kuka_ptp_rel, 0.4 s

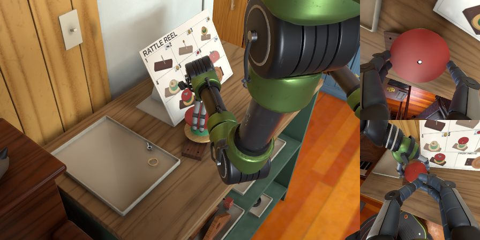R joints 4 -3 106 71 -101 39, 509 -55 237, 52 64 -57, 70 -70 -13, 0, tips 0 -3 145, 12 5 147, -12 5 146. L joints -14 10 87 20 -62 148, 568 69 106, 0 0 -100, 74 -67 0, 111, tips 0 64 146, 12 -64 147, -12 -64 147. Torso joints 800. Base. Camera -257 569 941, 67 -33 -67, -44 -90 0

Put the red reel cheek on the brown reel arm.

L: PTP_REL {A1 -0.08, A2 0.03, A3 -2.62, A4 0.46, A5 2.45, A6 -0.95}
L: GRIP(96.7)
